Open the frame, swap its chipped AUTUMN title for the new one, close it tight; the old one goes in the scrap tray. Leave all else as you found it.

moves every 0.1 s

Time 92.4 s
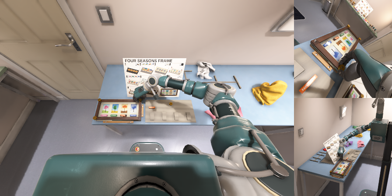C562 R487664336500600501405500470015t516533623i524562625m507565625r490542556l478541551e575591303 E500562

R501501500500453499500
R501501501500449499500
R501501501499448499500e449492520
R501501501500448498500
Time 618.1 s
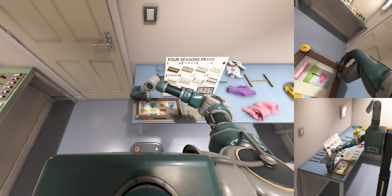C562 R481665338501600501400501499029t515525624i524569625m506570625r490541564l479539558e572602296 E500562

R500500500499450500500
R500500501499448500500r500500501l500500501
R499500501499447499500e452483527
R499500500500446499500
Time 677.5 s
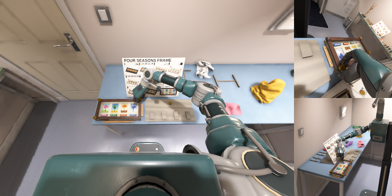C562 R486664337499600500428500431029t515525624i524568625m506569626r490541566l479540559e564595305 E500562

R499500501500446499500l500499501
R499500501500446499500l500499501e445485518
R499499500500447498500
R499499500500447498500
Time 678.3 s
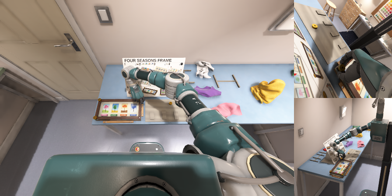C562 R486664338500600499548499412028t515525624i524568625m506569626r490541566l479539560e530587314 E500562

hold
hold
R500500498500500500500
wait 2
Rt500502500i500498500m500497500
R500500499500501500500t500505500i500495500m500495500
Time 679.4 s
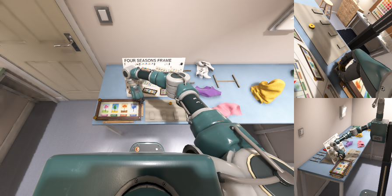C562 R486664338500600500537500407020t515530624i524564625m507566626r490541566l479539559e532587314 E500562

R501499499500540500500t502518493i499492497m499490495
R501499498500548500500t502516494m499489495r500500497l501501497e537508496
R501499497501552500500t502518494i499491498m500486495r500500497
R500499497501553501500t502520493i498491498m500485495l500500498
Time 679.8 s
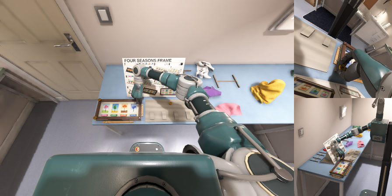C562 R487664337501600500470500405015t516533623i524561624m506566625r491541562l479540556e547591311 E500562

R500498497500552501500r499500497l500500498
R499499498500552501500l500500498e550509480
R498499499501553501500t502517494i500497498m499487494r500501497l500501498
R497499501502553501500t500510497i500501500m498489496r500501497l500501498
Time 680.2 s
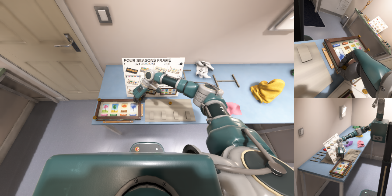C562 R486664336501600499412500453006t518540622i522554622m508567626r490541559l479540553e567595304 E500562

R496498504502549501500t498503499i501502501l500501498
R497498506502545500500t498497501i501502501m497491497r500501498
R498498509502543500500t498486504i501507502m498497499r500499506l500499505e518509481
R499498511503541501500t499487504r500499507
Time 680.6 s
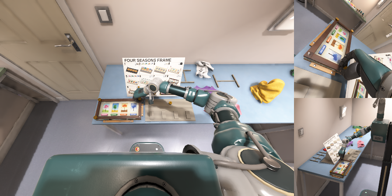C561 R485665334501600497402501519007t516539622i523558624m509564626r490541558l478540552e579599296 E500562

R501497513504527500500m497498499
Rt500497501r500500502
R501502502501502499500m497494498r500500502l500500502
Rr500500502
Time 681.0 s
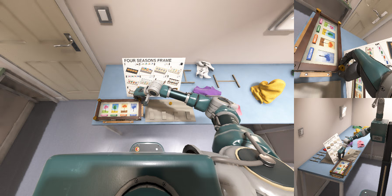C562 R485664336500600499409500542020t516529625i524564625m506566626r490540564l478540557e580601291 E500562

Rm499494498r500500502
Ri500499500m499494498l501500501
R499500499500500500500r500500501
Rm500493498
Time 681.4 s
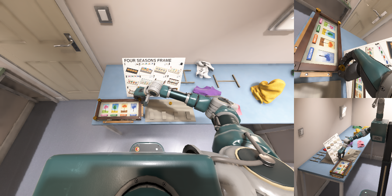C562 R485664337500600500409500542019t515530625i524563625m504565626r490540566l479539559e580602291 E500562

Rm501494498
Rm502494498
Rt499501499
Rt499500499i500501500
R500500497501498499500t499495499i500506500m501500498
R501500497501496499500i500507500m501501498
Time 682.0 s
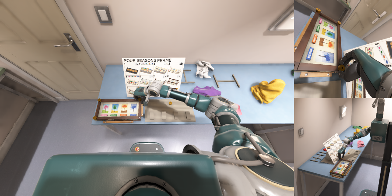C562 R485664337500600500409500542021t515528624i524565625m506564625r490540566l479539559e580602291 E500562

R501500497500488499500i500505500m500502498
R500501497500478499500i500501500m500501499
R499500498500469499500
R500500499500463499500t501500501
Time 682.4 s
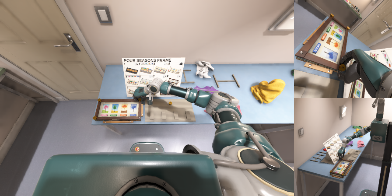C562 R486664336501600500401501513029t514525624i524569625m506568624r490540566l479539559e579597296 E500562

R500500501500459499500
R500500501500456500500m500500501
R500499500499454500500
R500499500499453499500
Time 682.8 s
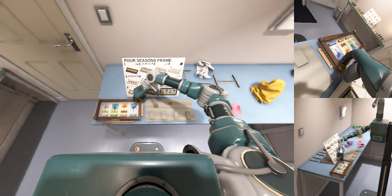C562 R486664337500600500413500450029t515525625i524569625m506569625r490540566l479539559e567594304 E500562

R499500501500452499500
R499500501500452499500m500501500
R499500501500453499500m500501500
R499500501500453499500
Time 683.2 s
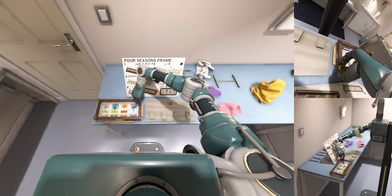C562 R487664337500600500467500406029t515525625i524569625m506569625r490540566l479539559e548591311 E500562

R498500500500453499500e455487509
R498500500501453499500
R499500501501458498500
R499500500501468498500
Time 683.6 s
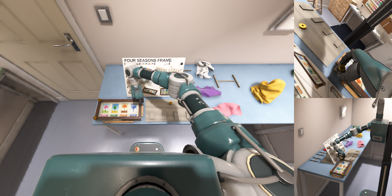C562 R486664338500600499533500406029t515525625i524569625m506569625r490540566l479539559e533587314 E500562

R499500500501480499500
R500500499500491500500
hold
hold
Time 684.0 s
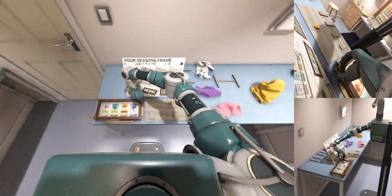C562 R486664338500600500550500414029t515525625i524569625m506569625r490540566l479539559e530586314 E500562

R500500499501500499500
hold
hold
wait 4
R500499499t500506500i500496500m500495500
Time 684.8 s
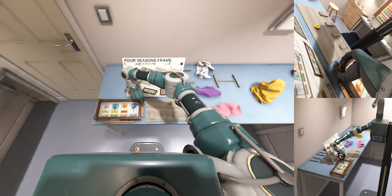C562 R486664338501600500550500414029t515525625i524569625m506569625r490540566l479539559e530586314 E500562

R500499499500501500500
R500499500500504500500i500496500m500495500
R500500499500508500500t500502499i500499500m500499499
R500500499500517501500t501509497i499497499m500495498r500500498l500500499
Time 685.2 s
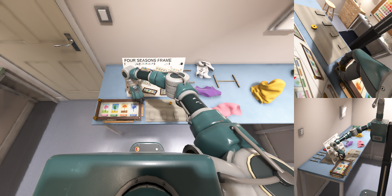C562 R486664338501600500542500409021t515530624i524565625m507567626r490540566l479539559e531586314 E500562

R500500499500528501500t502519494i499493498m499490496r500500497l500500497e515503499
R501499499501540500500t502523492i499490497m499487495
R501499498501549500500t502521492r500500497
R501499497500552501500t502521492i499490497m500484494r500500497l501501498e546511492
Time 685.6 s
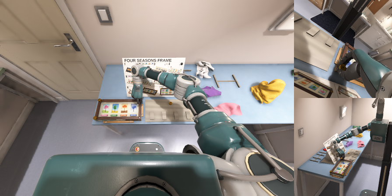C562 R487664338501600500490501401015t516534623i524562624m506567625r490540563l479540556e542589313 E500562

R500499497500552501500l501501498
R499499497501552501500r500500497l501501498
R499499497501552501500i498494498l500500498e550509481
R498499498501553501500t502517494i499499500m498487495r500501497l500500498
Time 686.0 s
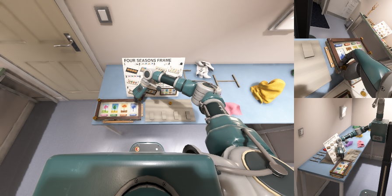C562 R487664336501600500417501444007t517539622i522555622m508568626r490540559l479541553e563594306 E500562

R497499500501552501500t500511496i500503501m498488496l500500498
R497499503501549501500t499504499i501502501m498489497r500501498
R497498506502545501500t498497501i501502501m498491497r499501498l500501499
R498498508503543500500t499493503i500502501m497493498e518509481
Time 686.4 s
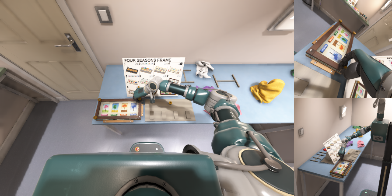C561 R486664335501600498400501503002t517544621i523558624m509565626r490541557l479541552e577597299 E500562

R499498510503542500500t498486504i501505502m498498499r500499509l501498508e510517478
R500498512503543500500t499489503l501498508
R502500509502537500500m498498499
R501501502501520499500i500501500m497494498l500500502
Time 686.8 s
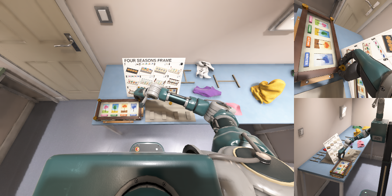C562 R485664336499600499421500561019t515531624i524563626m508567627r490540566l479539559e579605288 E500562

Rm497493498
Rm497492497
R499500499500500500500m499492497
Rm499491497
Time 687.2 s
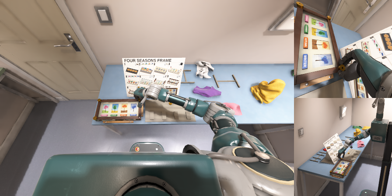C562 R485664336499600499422500562018t515531624i524563626m505566626r490540566l479539560e579606287 E500562

Rm500491497
R500500498
Rm500491496
hold
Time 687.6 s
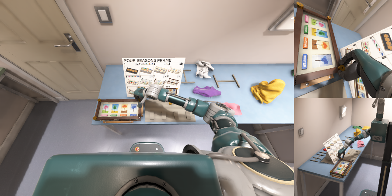C562 R485664336499600499422500562018t515530625i524563626m504564626r490540566l479539560e579607287 E500562

Rt500499500i500501500m501493496
R500501498501498499500t499494500i500506500m501498497
R501501498501496498500t499493500m501500497
R501501498501488498500m501501498
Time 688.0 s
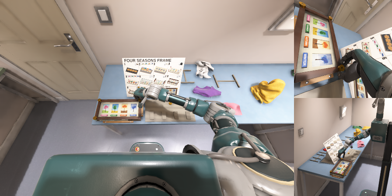C562 R485664336500600500420500560025t515526625i524568626m505564624r490540566l479539560e579606287 E500562

R500502498500478499500t500499500m501501499
R500501499500470499500
R501501499500464499500m501501500
R501500500499460499500
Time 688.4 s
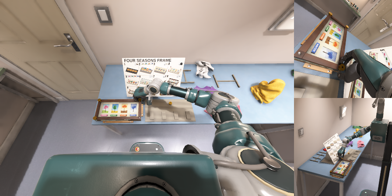C562 R486665337501600501401501515028t515524625i524569626m506567623r490540566l479539560e579597295 E500562

R500500499499458499500m501501501
R499500498499457500500m501501501
R500500499499454500500
R500500501500450500500m500501501
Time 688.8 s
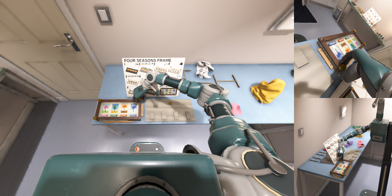C562 R486664337501600500413501450029t515525625i524570626m507569625r490540566l479539560e569594304 E500562

R499499501500448500500
R499500501500447499500i500499500m499500501
R499500501500447498500m499500500
R499500501500447498500
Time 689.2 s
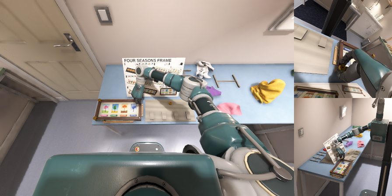C562 R486664337500600500474500403029t515525625i524569626m506569625r490540566l479539560e549591311 E500562

R498500501500448499500e449487509
R498500501500448499500
R499500500501457499500
R499500499501470499500
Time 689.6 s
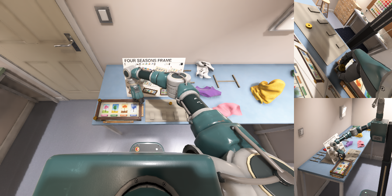C562 R486664338500600500541500409029t515525625i524569626m506569625r490540566l479539560e532586314 E500562

R500500500501483499500
hold
R500500499500499499500
hold
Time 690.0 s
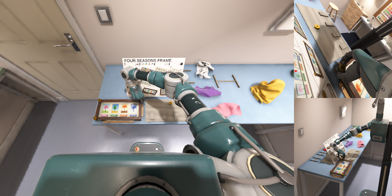C562 R486664338501600500550499414029t515525625i524569626m506569625r490540566l479539560e529586314 E500562

R499500499
hold
Rt500506500i500494500m500495500
hold
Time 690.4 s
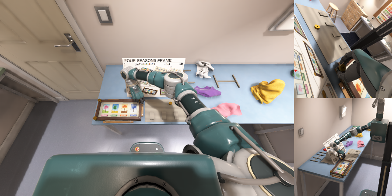C562 R486665338501600500550499413027t515526625i524567626m506569625r490540566l479539560e529586314 E500562

R500499499500502500500t500502500i500499500m500499500
R500500499501505500500t501505498i499499499m500498499r500500499l500500499
R499500499501511500500t501513496i499496498m500494497r500500497l500500498
R500500499500522501500t502521492i499490496m499489495l500500497e510502501
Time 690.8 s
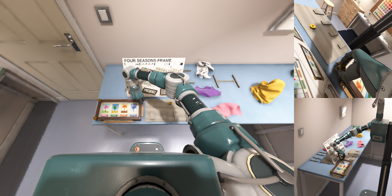C562 R486665338501600500539500408017t515533623i523563625m506567625r490540564l479539558e530586314 E500562

R501500499500534501500t501514495i499493498m499492497r500500497
R500499498501544500500t501512496i499493498m500491497r500500497l501501497
R500499497501550501500
R500499497500552501500r500500497l501501498e548510491
